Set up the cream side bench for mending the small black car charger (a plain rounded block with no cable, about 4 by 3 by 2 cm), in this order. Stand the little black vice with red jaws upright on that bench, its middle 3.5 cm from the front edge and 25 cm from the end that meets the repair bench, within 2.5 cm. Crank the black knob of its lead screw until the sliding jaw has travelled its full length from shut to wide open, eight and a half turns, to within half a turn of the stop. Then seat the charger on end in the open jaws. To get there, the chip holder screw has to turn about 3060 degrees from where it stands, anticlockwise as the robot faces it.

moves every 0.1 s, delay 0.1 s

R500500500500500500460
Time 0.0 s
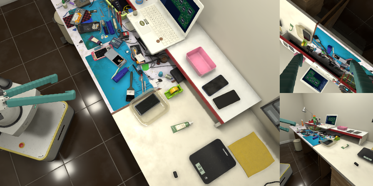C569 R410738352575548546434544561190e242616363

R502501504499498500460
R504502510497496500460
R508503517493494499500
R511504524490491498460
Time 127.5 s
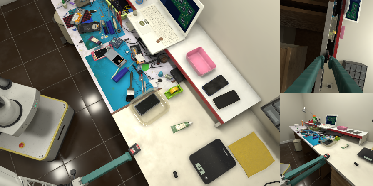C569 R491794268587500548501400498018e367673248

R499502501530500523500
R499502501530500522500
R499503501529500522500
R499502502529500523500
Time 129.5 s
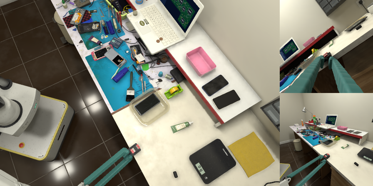C569 R490795272575509566542571443018e367674247

hold
R500500500500500500482
hold
hold
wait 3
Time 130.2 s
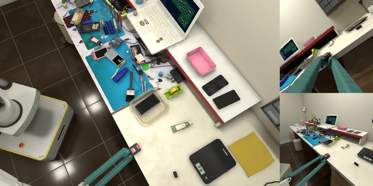C569 R490795272575509566542571443012e367674247

hold
hold
R500499500495500496500
R500499499487500490500
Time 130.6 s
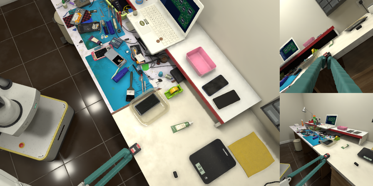C569 R490795272575509566542571443007e367674247

R501499498479500484500
R501500498473500480500
R501500498470500478500
R501500497470500478500
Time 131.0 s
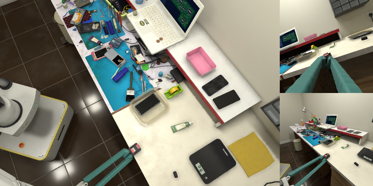C569 R491795271577511563555541427007e366672249

R501501497470500478500
R501501497470500478500
R501499498470500478500
R502498498470500478500
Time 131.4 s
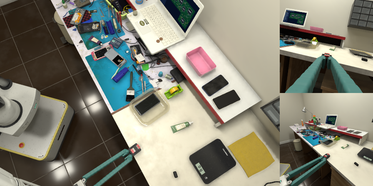C569 R491796270581511558559486421007e364669251

R501498497470500478500
R501498497470500478500
R501497498470500477500
R501497499471500477500
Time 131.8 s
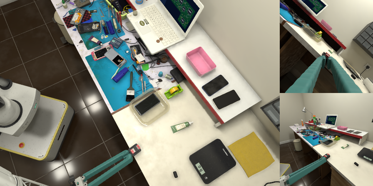C569 R492795269584510553546435439007e364668252

R500497499471500478500
R500497499471500478500
R500498499473500479500
R500499499476500482500
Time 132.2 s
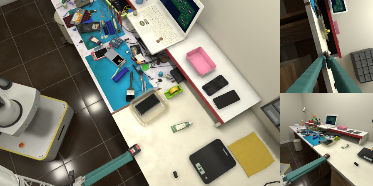C569 R492793268587504550518405476007e366670250

R500500500484500488500
R500501500493499495500
hold
hold
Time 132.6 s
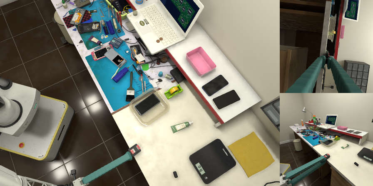C569 R492794268587500549500400500007e367673249

R500499500500501500527
hold
hold
hold
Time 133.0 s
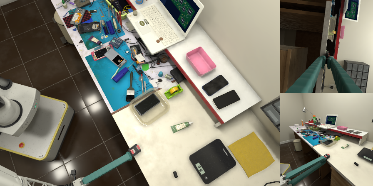C569 R492794268587500549500400501007e367673249

hold
hold
hold
hold
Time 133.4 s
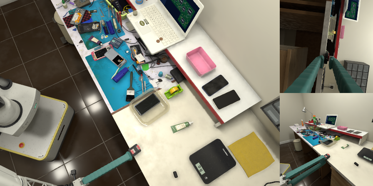C569 R492794268587500549500400501026e367673249

hold
R497500499
R493500496501501500500
R490499492501502501500
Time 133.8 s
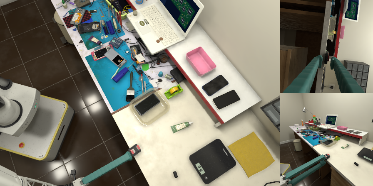C569 R492794268587500549500400501034e367673248

R489498491501502501500
R491492492499501501500
R495485494497501500500
R499477496493502502500
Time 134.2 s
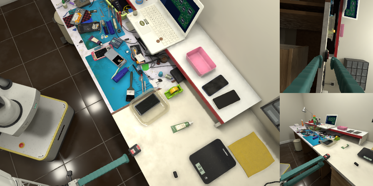C569 R487792264588501547501400500034e363671248

R502476497489503505500
R504475499486504507500
R505479499485505509500
R505479500484505509500
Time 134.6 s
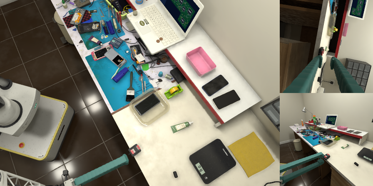C569 R488782263590512542506401514034e353655260

R507480499483506509500
R512481499482507510500
R515481500481508511500
R518481500479509512500
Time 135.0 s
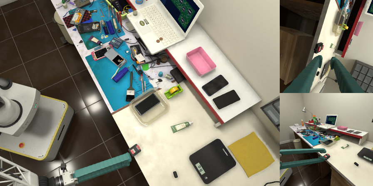C569 R492774263590532530520409536034e340637282

R521482500478510512500
R525486500480510512500
R528492499481510511500
R529496499482511510500
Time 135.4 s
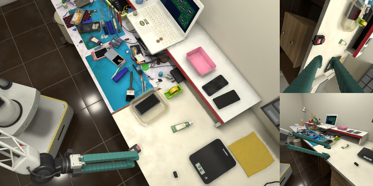C569 R501767262585552508539428557034e330626306

R529497500483511510500
R523497500487509508500
R514498500492506504500
R508498499495504501500
